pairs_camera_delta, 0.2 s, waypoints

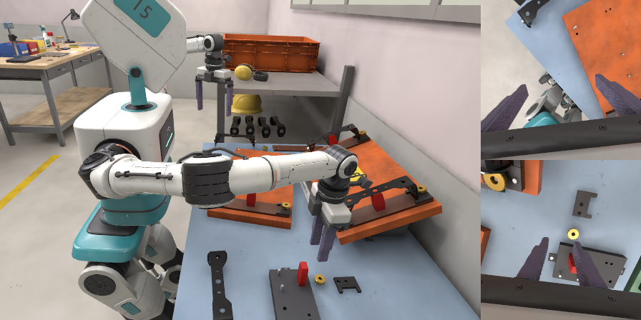R 204 230 753, -4 88 48, 11 48 -87, 46. L -108 -208 1197, -4 88 47, 88 25 -40, 128. Base. Camera 1497, 4 -88 -47

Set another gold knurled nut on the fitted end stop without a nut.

R: position x=+5 y=+30 z=-12 rotation rx=-0.2 ry=-5.0 rz=-2.3 | L: position x=+0 y=+0 z=+0 rotation rx=+0.1 ry=+0.0 rz=+0.0 | base forward=+0 left=+0 turn_left=+0.0
